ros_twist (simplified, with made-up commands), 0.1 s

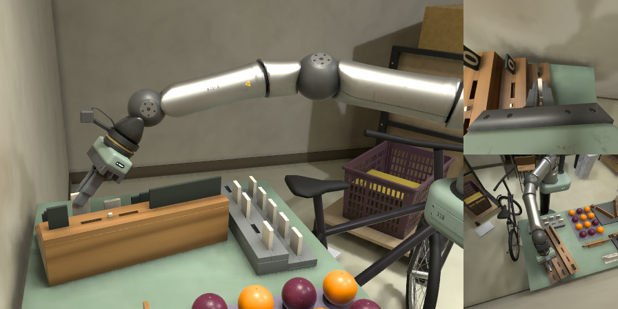R 839 -236 79, 63 13 -77, 19 -98 0, 7. Camera 811 606 501, -30 -88 -37, -95 30 4

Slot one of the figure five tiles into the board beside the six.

twist: {linear: {x: 0.007, y: 0.023, z: -0.050}, angular: {x: 0.00, y: 0.00, z: 0.00}}
gripper: {position: 0.000}
